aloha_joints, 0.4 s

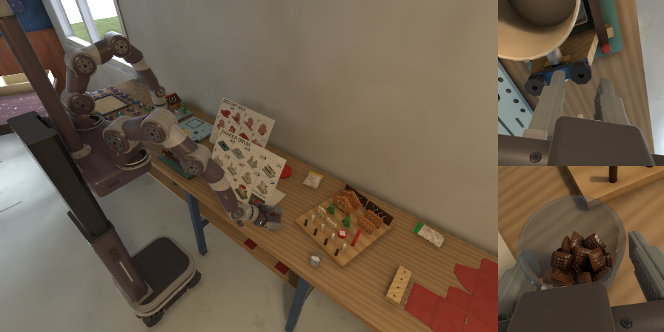R joints 62 70 55 34 -44 -39 17, 403 -628 62, 71 -42 -56, -50 -86 0, 92. L joints -5 25 39 96 1 20 -114, 410 154 208, -1 0 -100, -88 48 1, 33. Torso joints 920. Base. Camera -217 -1008 993, 57 49 -65, 65 -76 0
[-0.090, 0.441, 0.680, 1.670, 0.015, 0.357, -1.990, 0.35, 1.083, 1.218, 0.962, 0.593, -0.761, -0.682, 0.301, 0.98, 0.920, 0.000, 0.000, 0.000]

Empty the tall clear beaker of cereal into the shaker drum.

[-0.091, 0.442, 0.680, 1.669, 0.014, 0.357, -1.989, 0.35, 1.077, 1.239, 0.946, 0.581, -0.759, -0.674, 0.305, 0.98, 0.920, 0.000, 0.000, 0.000]
